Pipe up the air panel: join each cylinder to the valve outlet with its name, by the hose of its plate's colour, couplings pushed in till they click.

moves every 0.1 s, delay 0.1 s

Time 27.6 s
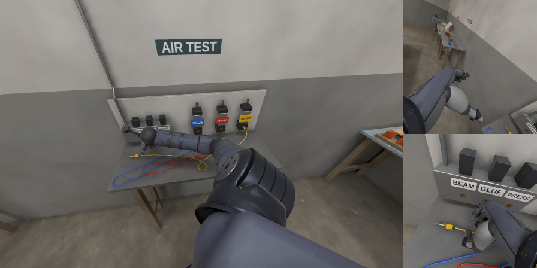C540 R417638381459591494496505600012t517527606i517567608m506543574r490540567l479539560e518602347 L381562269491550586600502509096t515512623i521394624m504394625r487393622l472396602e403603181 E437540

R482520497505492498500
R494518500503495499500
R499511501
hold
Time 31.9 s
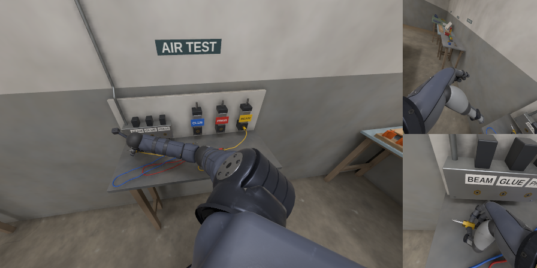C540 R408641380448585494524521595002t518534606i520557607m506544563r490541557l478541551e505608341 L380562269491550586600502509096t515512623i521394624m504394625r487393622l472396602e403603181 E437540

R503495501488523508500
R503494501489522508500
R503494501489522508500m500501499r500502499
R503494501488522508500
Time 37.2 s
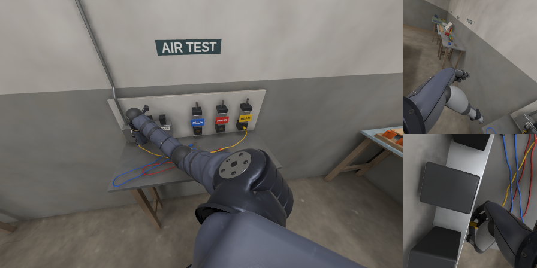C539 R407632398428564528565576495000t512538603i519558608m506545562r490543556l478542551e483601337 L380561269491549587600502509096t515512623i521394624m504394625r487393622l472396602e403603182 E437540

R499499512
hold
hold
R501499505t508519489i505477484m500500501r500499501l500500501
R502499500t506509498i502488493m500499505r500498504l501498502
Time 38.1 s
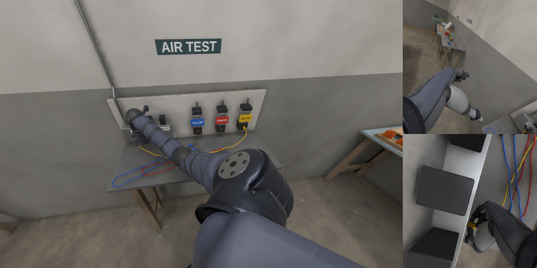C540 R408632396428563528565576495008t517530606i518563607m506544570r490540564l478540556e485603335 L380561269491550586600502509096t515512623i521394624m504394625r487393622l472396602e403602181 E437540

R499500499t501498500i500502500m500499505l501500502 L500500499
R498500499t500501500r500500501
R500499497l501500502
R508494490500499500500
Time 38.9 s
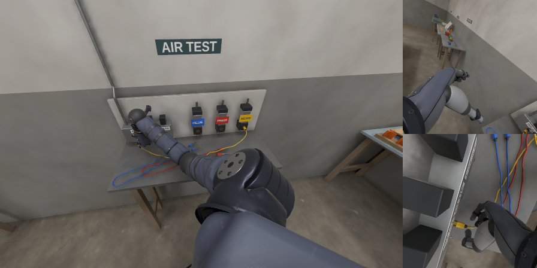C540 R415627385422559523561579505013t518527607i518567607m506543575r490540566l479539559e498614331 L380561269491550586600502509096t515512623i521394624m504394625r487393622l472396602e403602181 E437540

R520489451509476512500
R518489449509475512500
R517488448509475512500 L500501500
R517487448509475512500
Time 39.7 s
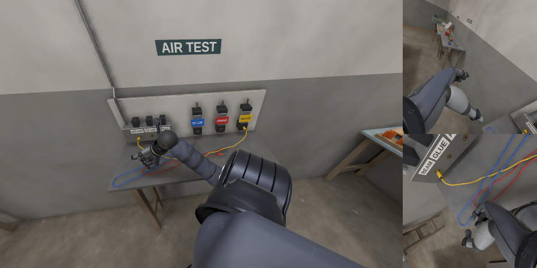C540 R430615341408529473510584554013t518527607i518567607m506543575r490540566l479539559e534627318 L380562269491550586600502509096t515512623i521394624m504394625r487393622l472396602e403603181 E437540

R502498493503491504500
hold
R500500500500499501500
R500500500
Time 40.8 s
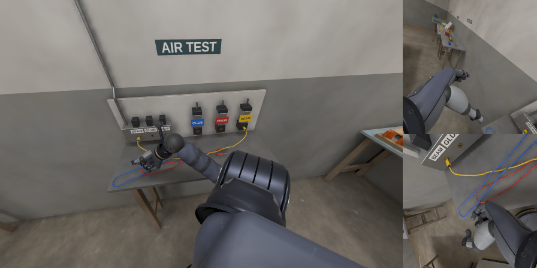C540 R431614337410525464500582558013t518527607i518567607m506543575r490540566l479539559e537627317 L380562269491550586600502509096t515512623i521394624m504394625r487393622l472396602e403603181 E437540

hold
B500500499
B500500494
B500500487
B500500480
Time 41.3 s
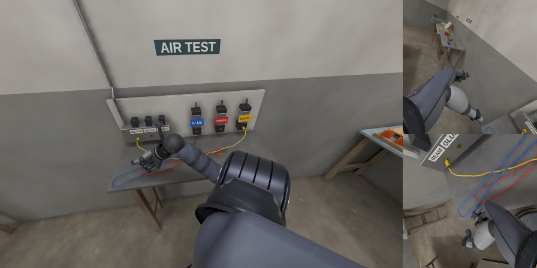C540 R431614337410525464500582558013t518527607i518567607m506543575r490540566l479539559e537627318 L380562269491550586600502509096t515512623i521394624m504394625r487393622l472396602e404603180 E437540

B500500473
R501500500 L501500501 B500500467
R501500500 B500500462
B500500456
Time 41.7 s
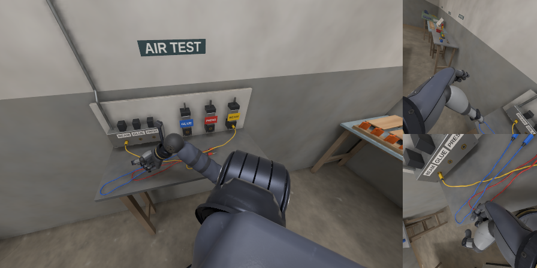C540 R431614337410525464500582558013t518527607i518567607m506543575r490540566l479539559e537627317 L381562269491550586600502509096t515512623i521394624m504394625r487393622l472396602e403603181 E437540

L500499501 B500500450
R501500501 B501500445
L501500501 B501500441
B501500436
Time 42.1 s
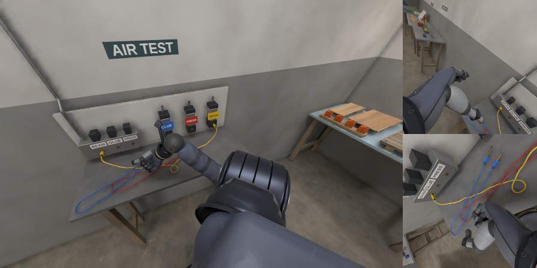C540 R431614337410525464500582558013t518527607i518567607m506543575r490540566l479539559e538627317 L381562269491550586600502509096t515512623i521394624m504394625r487393622l472396602e403603181 E437540

B500500432
B500500428
B501500425
R501500500 B501500423
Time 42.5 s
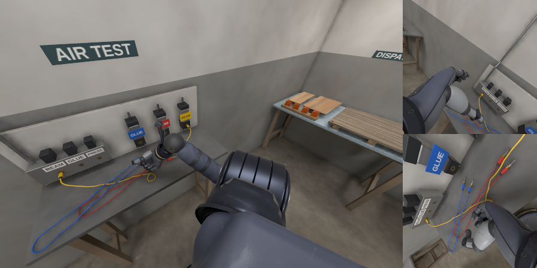C540 R431614337410525464500582558013t518527607i518567607m506543575r490540566l479539559e537627317 L381562269491550586600502509096t515512623i521394624m504394625r487393622l472396602e403603181 E437540

B501500420
B501500419
L501499500 B501500417
B501500416
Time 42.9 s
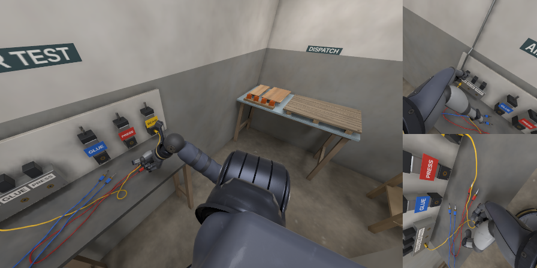C540 R431614337410525464500582558013t518527607i518567607m506543575r490540566l479539559e538626317 L381562269491550586600502509096t515512623i521394624m504394625r487393622l472396602e403603181 E437540

B501501417
B501501417
B501501418
B501501420
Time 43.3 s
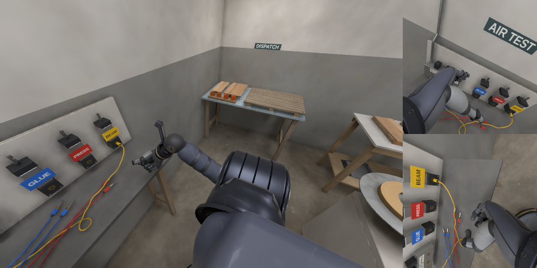C540 R431614337410525464500582558013t518527607i518567607m506543575r490540566l479539559e538626317 L381562269491550586600502509096t515512623i521394624m504394625r487393622l472396602e403603181 E437540

B501501422
B501501424
B501501428
B501501432
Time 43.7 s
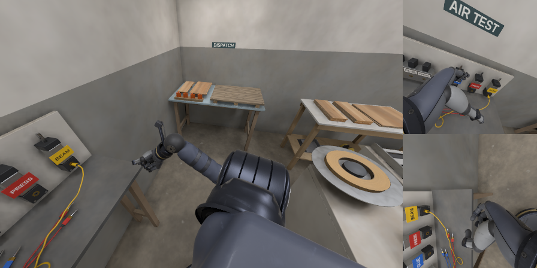C540 R431614337410525464500582558013t518527607i518567607m506543575r490540566l479539559e538626317 L381562269491550586600502509096t515512623i521394624m504394625r487393622l472396602e403603181 E437540

L500500499 B501501435
B501501439
B501501445
B501501450
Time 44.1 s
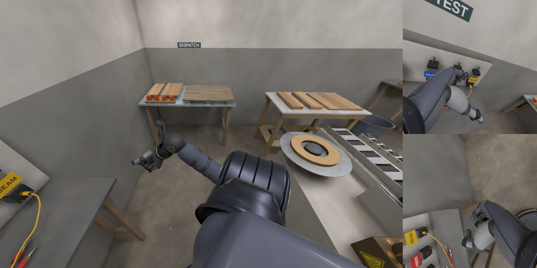C540 R431614337410525464500582558013t518527607i518567607m506543575r490540566l479539559e538626317 L381562269491550586600502509096t515512623i521394624m504394625r487393622l472396602e403603181 E437540

R499499499 B501501455
B501501461
L500500499 B501501467
R500500499 B501501473
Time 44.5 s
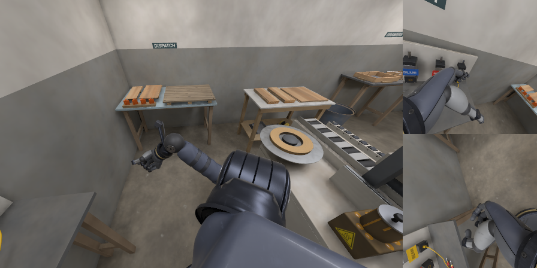C540 R431614337410525464500582558013t518527607i518567607m506543575r490540566l479539559e537627317 L381562269491550586600502509096t515512623i521394624m504394625r487393622l472396602e403603181 E437540

B501501480
L499500499 B500501486
R499500499 L499500498 B500501492
hold
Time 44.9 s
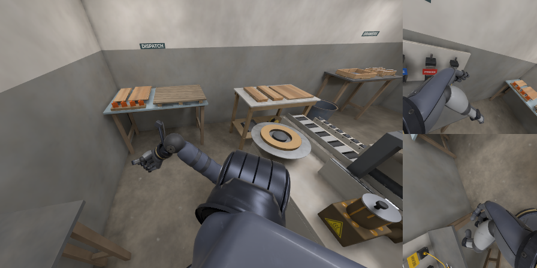C540 R431614337410525464500582558013t518527607i518567607m506543575r490540566l479539559e537627317 L380562269491550586600502509096t515512623i521394624m504394625r487393622l472396602e403603181 E437540

hold
hold
hold
hold
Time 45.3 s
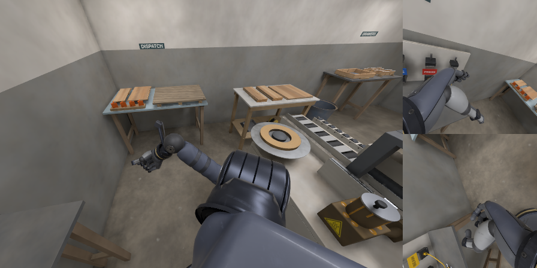C540 R431614337410525464500582558013t518527607i518567607m506543575r490540566l479539559e537627317 L380562269491550586600502509096t515512623i521394624m504394625r487393622l472396602e403603181 E437540

hold
B500500500 E506500
E523500
E548501
E577502
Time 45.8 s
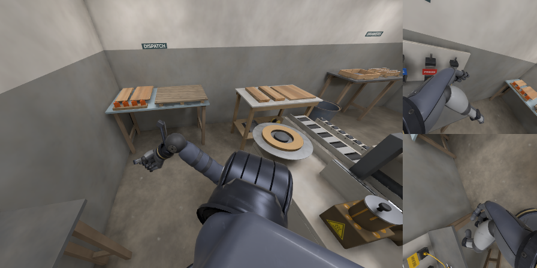C540 R437614340408525469503582558013t518527607i518567607m506543575r490540566l479539559e542627315 L383562275496550587600502504096t515512623i521394624m504394625r487393622l472396602e401603186 E440540

E605502
E629503
E647503
E659503
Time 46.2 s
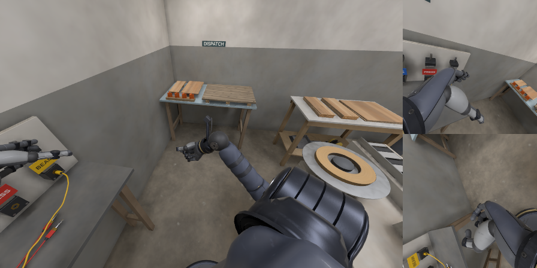C540 R494614357404525513528582550013t518527607i518567607m506543575r490540566l479539559e577626287 L417561323535550579591502459096t515512623i521394624m504394625r487393622l472396602e392602235 E467540

E664503
E662504
E652504
E636503
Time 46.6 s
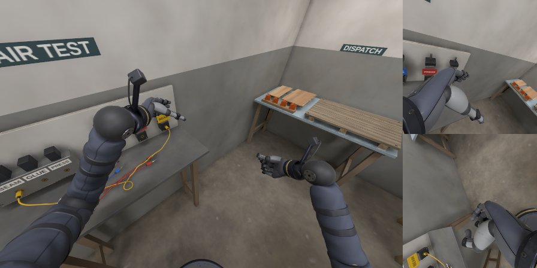C541 R580614330436525573554582519013t518527607i518567607m506543575r490540566l479539559e597626223 L499561355579550537542502409096t515512623i521394624m504394625r487393622l472396602e423602305 E508541

E613502
E586502
E555501
hold
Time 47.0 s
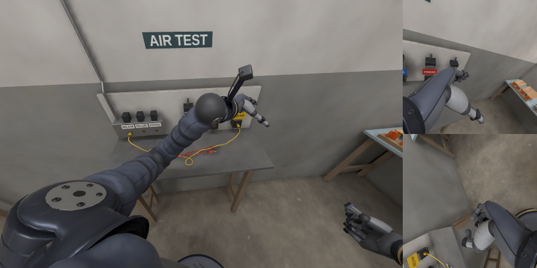C542 R618614281477525594557582492013t518527607i518567607m506543575r490540566l479539559e583626179 L558561341587550496495502400096t515512623i521394624m504394625r487393622l472396602e468602332 E536542

hold
hold
hold
hold
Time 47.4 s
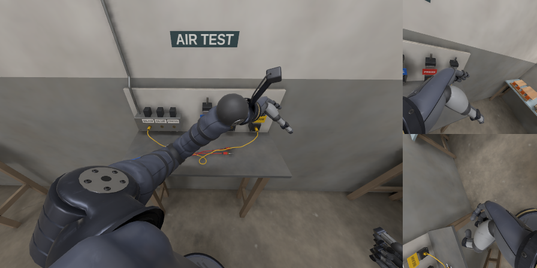C542 R621614274483525595556582488013t518527607i518567607m506543575r490540566l479539559e580626174 L566561337586550491488502401096t515512623i521394624m504394625r487393622l472396602e474602334 E539542

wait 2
Lm500502500
Li498500500m500519499r500511501l500502501
Li496500500m500544485r500542494l502524507
Li495500500m502555462r502563467l506554496
Lm502540457r503550448l507560468
Li498500500m502517470l505538455
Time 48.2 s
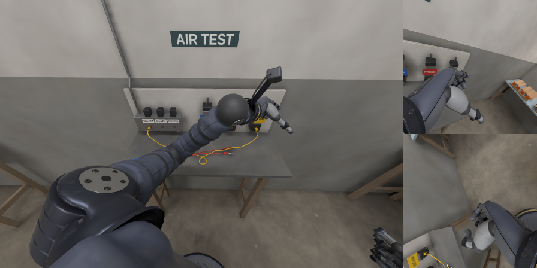C542 R621614274483525595556582488013t518527607i518567607m506543575r490540566l479539559e580626174 L566561337586550491488502401076t515512623i517395624m505448599r488451602l476439605e475602334 E539542

Ll501511465
Lm500501494l500500486
Lt500499500i500501500m500500495r500499495l500499494
L495505503500499501500t500491501i500509501
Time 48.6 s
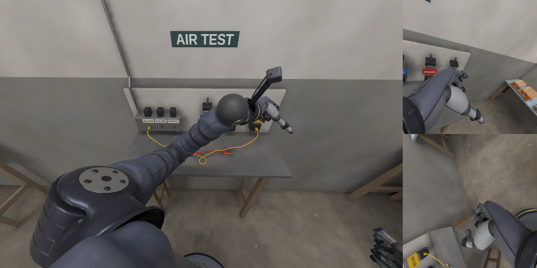C542 R621614274483525595556582488013t518527607i518567607m506543575r490540566l479539559e580626174 L566561337586550491488502401071t515512623i515395624m506457577r490461570l478462562e475602334 E539542

L487513509500498503500t500486501i500512501
L478522516499497506500t500486499i500515495
L469531522499496508500t500488493i500514489
L465537524499495509500t500487485i500514483
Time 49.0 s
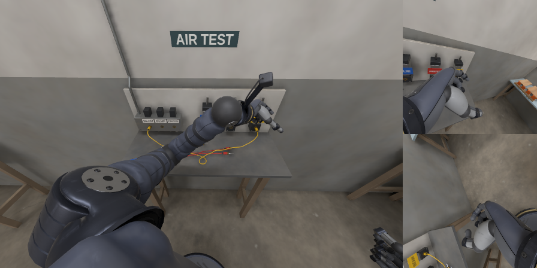C542 R621614274483525595556582488013t518527607i518567607m506543575r490540566l479539559e580626174 L558568343583555493492500400047t515497623i516412622m506457574r490460566l479461560e463605333 E539542

L464538525499495509500t501490485i501511488e451505493
L465537525499495509500t501489489i501510494
L466538524500495509500t501488495i501509499
L466538524500495510500i501505500
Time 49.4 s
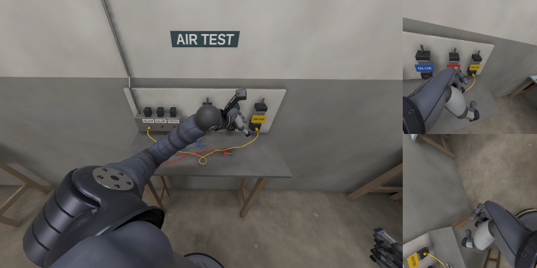C542 R621613274483525595556582488013t518527607i518567607m506543575r490540566l479539559e580626174 L543586354575566499500498400025t516482607i517427608m506457574r490460566l479461560e442607329 E539542

L465538524499495510500t500498500i500505500
L465538525499495509500t500501500i500503500
L465539525499495509500t500501500e465491488
L466538525499495509500t500497500
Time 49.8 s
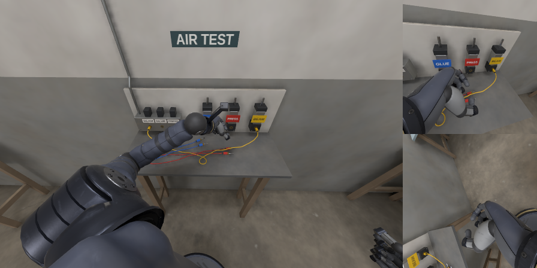C542 R621613274483525595556582488013t518527607i518567607m506543575r490540566l479539559e580626174 L527603365565576503507498400017t517477607i517433608m506457574r490460566l479461560e425604323 E539542

L466538525499495510500t500499500
L465537525499495510500t501496499i501505498m500500499r500500499l500499499
L465537525500495509500t501498500i500500499m500499500r499500500
L465537526500494509500t501496499i501504499m500500499r500500499
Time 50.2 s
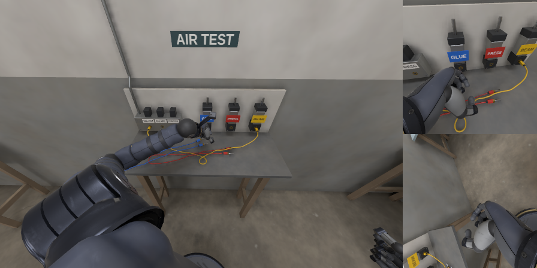C542 R621614274483525595556582488013t518527607i518567607m506543575r490540566l479539559e580626174 L511620376553585506515498401012t517474606i518436607m506457574r490460566l478461559e415601319 E539542

L466537526499494510500t500499500i500498501m500500501r500500501l501500501e490493497
L472535523499495509500
L482534516500496507500
L492528509500497505500
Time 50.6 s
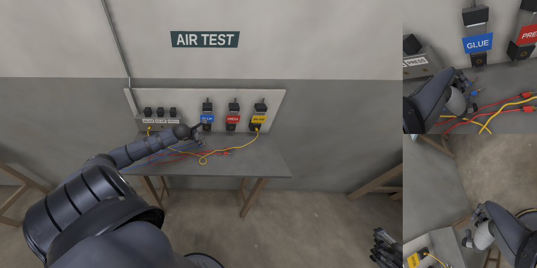C542 R621614274483525595556582488013t518527607i518567607m506543575r490540566l479539559e580626174 L497637387541591508522499403011t517472606i518434608m506457574r490460567l479461560e413601317 E539542

L500521503500498504500t500501500r500500499
L502513501
hold
hold
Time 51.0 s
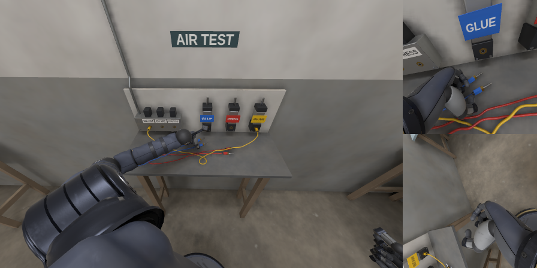C542 R621614274483525595556582488013t518527607i518567607m506543575r490540566l479539559e580626174 L496645389536593509525500403012t517473606i518434608m506457574r490460566l479461560e416604316 E539542

hold
hold
L504502500500497500500
L508505500500494500500
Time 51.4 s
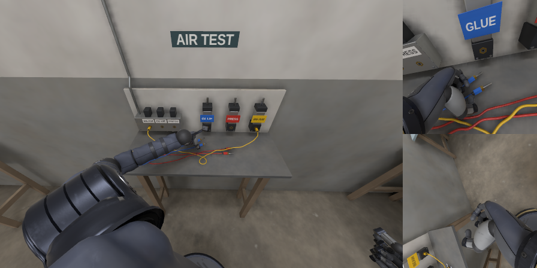C542 R621614274483525595556582488013t518527607i518567607m506543575r490540566l479539559e580626174 L496645389536593510525500403012t517473606i518434608m506457574r490460566l479461560e417605316 E539542

L511508500500493500500
L510511500500494500500
L507511499
L504510499
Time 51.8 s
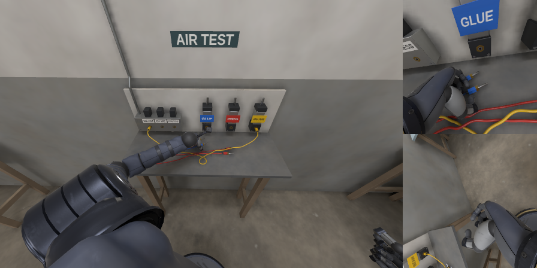C542 R621614274483525595556582488013t518527607i518567607m506543575r490540566l479539559e580626174 L500649389535593513534500406012t517473606i518434608m506457574r490460566l479461560e423610316 E539542

L503507499
L502505499
hold
L501503500499499501500t500500501
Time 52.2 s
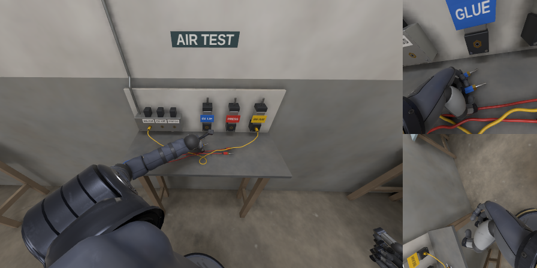C542 R621614274483525595556582488013t518527607i518567607m506543575r490540566l479539559e580626174 L501652389536593513534500406012t517472606i518434608m506457574r490460566l479461560e424611315 E539542

L501503500
L501503500500500500500
hold
Lt501501501
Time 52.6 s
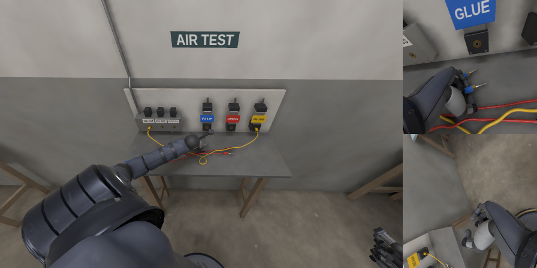C542 R621614274483525595556582488013t518527607i518567607m506543575r490540566l479539559e580626174 L501652389535593513534500406012t517472606i518434608m506457574r490460566l479461560e425611316 E539542

Lt501496501i500504500
L501504500t501495500i500505500
Li500505500
Li500505500
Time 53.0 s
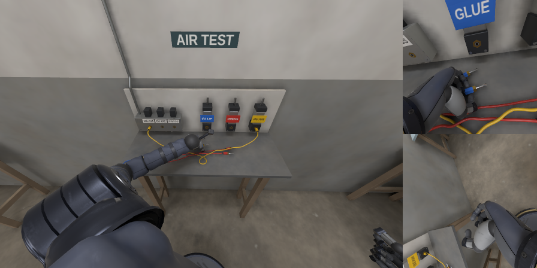C542 R621614274483525595556582488013t518527607i518567607m506543575r490540566l479539559e580626174 L502652389535593513534500406007t517470606i518438608m506457574r490460566l479461560e425611316 E539542

Li501505500
Lt500497500i501505500
Lt500497498i501504498l500500499
Lt501487494i502512493m500500497r500500498l500500498
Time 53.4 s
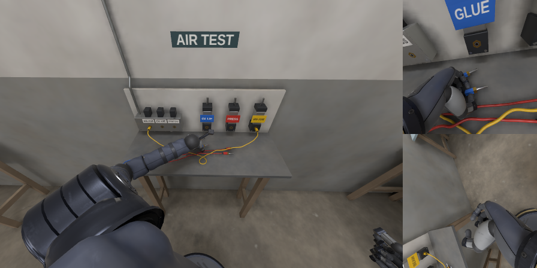C542 R621614274483525595556582488013t518527607i518567607m506543575r490540566l479539559e580626174 L502652389535593513534500406004t518469606i519442608m506457574r490460566l479461560e425611316 E539542

Lt502479489i504519488r500500497l500500497
Lt502478488i504520487m500500497r500500497
L499501500t502478487m500500497r500500497l501500497
L499494500i504519487m500500497r500500497
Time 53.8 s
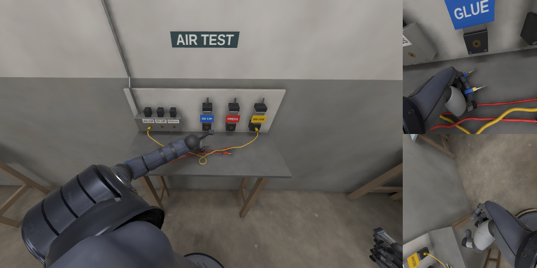C542 R621614274483525595556582488013t518527607i518567607m506543575r490540566l479539559e580626174 L502652389535593513534500406002t518467606i519444607m506457570r490460562l479461556e425611316 E539542

L498485501499498499500t502478487m500500497r500500497l501499498
L493478501498493497500t502482490i503517490m500500497r500500497l500500498e496493505
L485477500497488496500t501486493i502513493m500500497l500500498
L475485501495482494500t501490495i502510495m500500497r500499497l500500498
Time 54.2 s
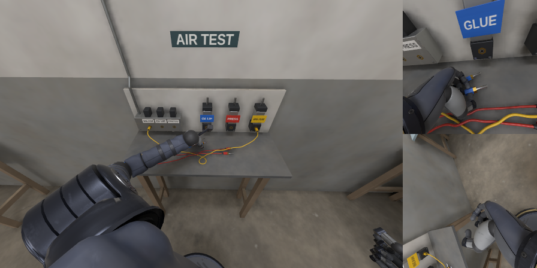C542 R621614274483525595556582488013t518527607i518567607m506543575r490540566l479539559e580626174 L498644389537592514544496410001t518466607i519443607m506457566r490460559l479460554e423609317 E539542

L467494502493478492500m500500497l500499498
L462496503493477492500
L457494503493476492500t502488493i500511494m500499498r499499499l500499499
L453491503493476492500l500499499
